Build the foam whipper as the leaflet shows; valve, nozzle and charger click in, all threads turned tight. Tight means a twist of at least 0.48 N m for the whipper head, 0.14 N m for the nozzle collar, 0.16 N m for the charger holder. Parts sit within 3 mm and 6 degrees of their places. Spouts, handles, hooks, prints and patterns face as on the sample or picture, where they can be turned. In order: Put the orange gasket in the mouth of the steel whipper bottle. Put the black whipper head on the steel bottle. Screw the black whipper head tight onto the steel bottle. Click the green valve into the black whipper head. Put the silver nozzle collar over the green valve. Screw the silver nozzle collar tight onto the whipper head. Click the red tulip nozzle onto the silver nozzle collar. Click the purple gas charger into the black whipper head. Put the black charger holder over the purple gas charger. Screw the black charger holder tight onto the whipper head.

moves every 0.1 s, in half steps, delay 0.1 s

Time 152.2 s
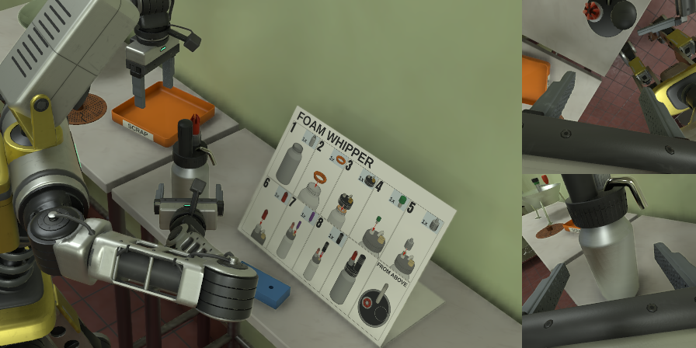C538 R479785601496519598600500504106e501742486 L460742619500600500447500415080e430714679

hold
hold
hold
hold
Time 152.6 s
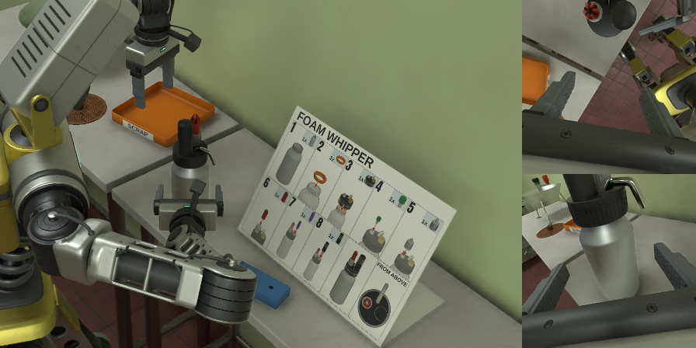C538 R479785600496519598600500504106e501742485 L460742619500600500447500415080e430714679

hold
hold
hold
hold
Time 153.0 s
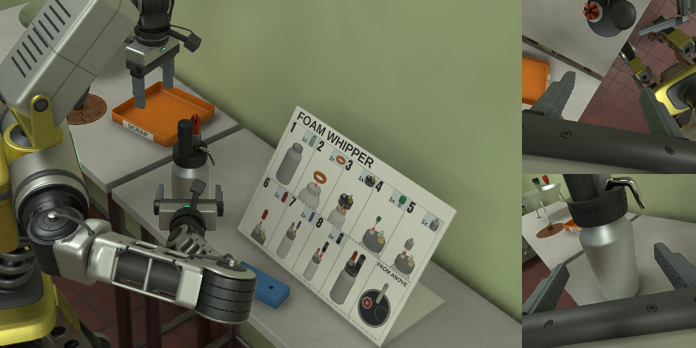C538 R479785601496519598600500504106e501742485 L460742619500600500447500415080e430714679

hold
hold
hold
hold
